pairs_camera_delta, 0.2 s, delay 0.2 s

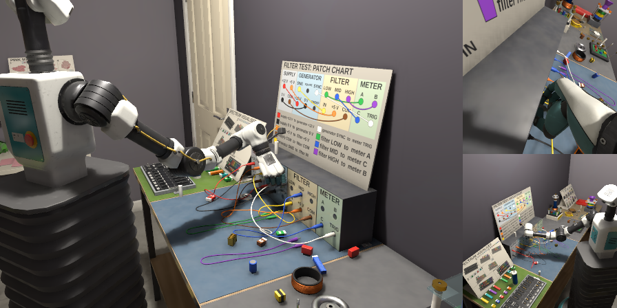R 180 119 1323, 22 82 54, 37 44 -82, 0, tips 16 36 106, 19 56 108, 7 45 63, -10 44 56, -22 42 51. Base. Camera 637, -3 -95 -32

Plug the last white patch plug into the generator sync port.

position x=+8 y=-4 z=+2 rotation rx=+0.2 ry=-0.1 rz=-0.3 grip=+1 thumb thumb_x=+3 thumb_y=+18 thumb_z=-11 index index_x=+4 index_y=-18 index_z=-13 middle middle_x=+0 middle_y=+0 middle_z=+0 ring ring_x=+0 ring_y=+0 ring_z=+0 little little_x=+0 little_y=+1 little_z=-1 | base forward=+0 left=+0 turn_left=+0.0
